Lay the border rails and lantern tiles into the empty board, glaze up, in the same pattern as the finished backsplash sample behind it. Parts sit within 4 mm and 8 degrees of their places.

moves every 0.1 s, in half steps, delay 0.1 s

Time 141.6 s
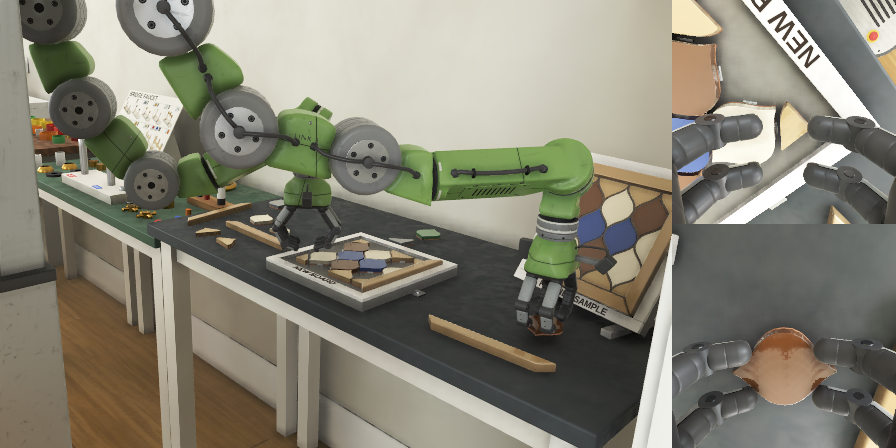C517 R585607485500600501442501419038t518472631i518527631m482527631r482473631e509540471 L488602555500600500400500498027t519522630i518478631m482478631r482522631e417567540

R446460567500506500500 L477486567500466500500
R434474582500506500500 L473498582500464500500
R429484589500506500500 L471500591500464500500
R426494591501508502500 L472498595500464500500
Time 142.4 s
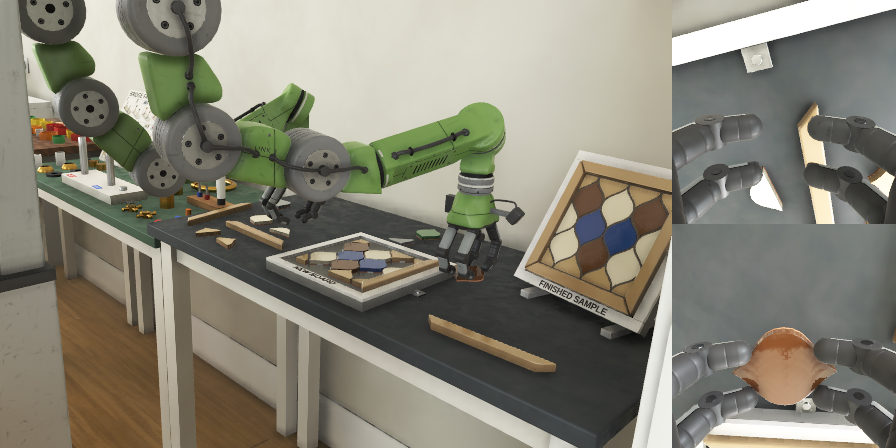C517 R559600518501600500434500425038t518472631i518527631m482527631r482473631e491546482 L478600590500600500414500449027t519522630i518478631m482478631r482522631e415565552

R426498591501506502500 L469522592502464499500
R425500590501506502500 L474524577502466499500
R429498589501508502500 L480518561502470499500
R439504576501506502500 L486510538502478499500
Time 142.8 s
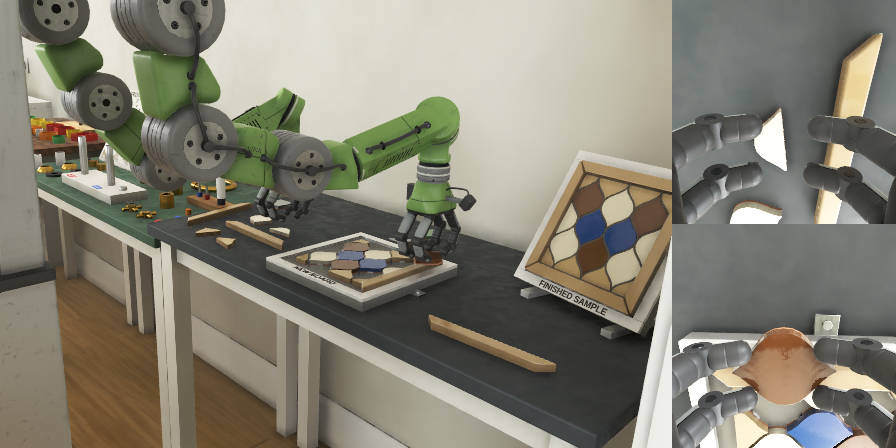C517 R544600538501600499431500428038t518472631i518527631m482527631r482473631e484548489 L472604608500600499430500428027t519522630i518478631m482478631r482522631e415564560

R452508558501506502500 L492506517503488501500
R469510532 L496500505503494501500
R484504515502502499500 L499498498500498500500
R493500504
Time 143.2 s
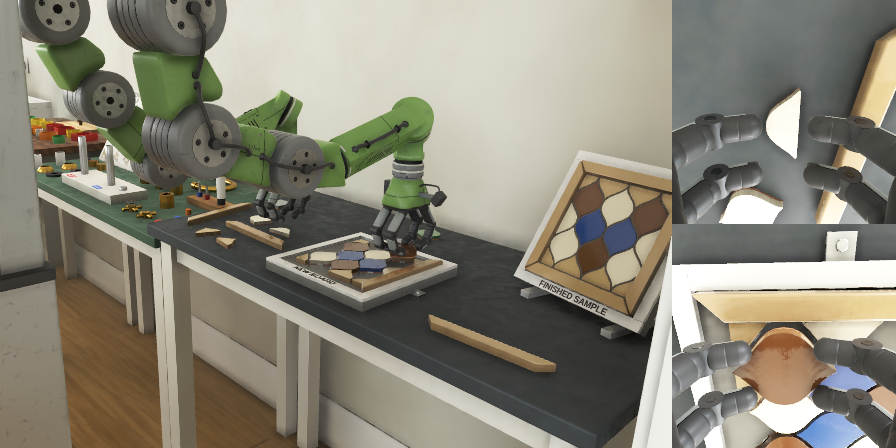C517 R535602549500600499428499431038t518472631i518527631m482527631r482473631e481549495 L471606612500600500437500422027t519522630i518478631m482478631r482522631e414563563

hold
hold
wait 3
R501498497 L499498496
hold
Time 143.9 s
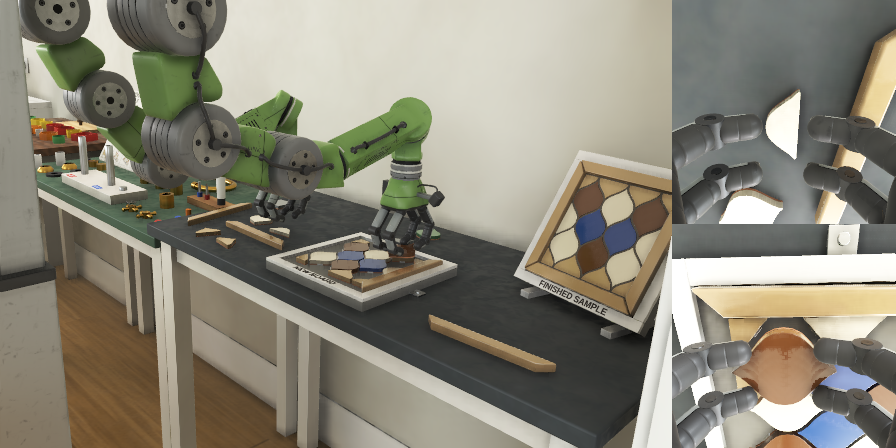C517 R535602549500600500428500431038t518472631i518527631m482527631r482473631e481549495 L471606612500600500437500423027t519522630i518478631m482478631r482522631e415563563

hold
hold
R499502498 L497504499
R498506497 L496508501
R496512498 L496516501500502500500
